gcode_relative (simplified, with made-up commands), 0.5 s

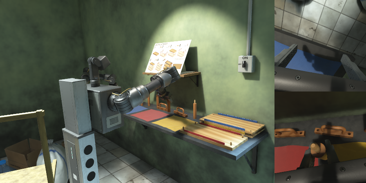R 684 -150 940, 71 2 -71, 3 -100 0, 25. L 503 385 853, 0 0 -100, 0 100 0, 110. Base. Camera -683 -1139 1368, 69 70 -19, 70 -71 -6

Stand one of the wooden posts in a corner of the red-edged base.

T1 G91 G1 X-32.6 Y-84.5 Z8.5 A-0.1 B0.0 C-5.7 S0.0
